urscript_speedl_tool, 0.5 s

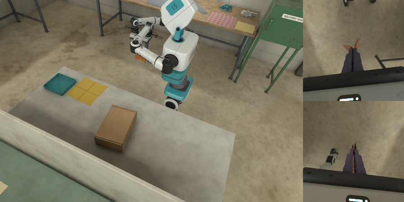R -72 1134 1662, 6 100 -2, 38 0 92, 5. L 27 1134 1621, -6 100 2, -38 0 -92, 2. Base. Camera 1327, 5 75 65, 100 -7 0

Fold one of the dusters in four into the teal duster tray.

speedl(in_tool([0.000, 0.000, 0.000, 0.00, 0.00, 0.00]), a=5) # right
rq_move(250) # right
speedl(in_tool([0.000, 0.000, 0.000, 0.00, 0.00, 0.00]), a=5) # left
rq_move(255) # left
set_base([0.323, 0.000, 0.000])
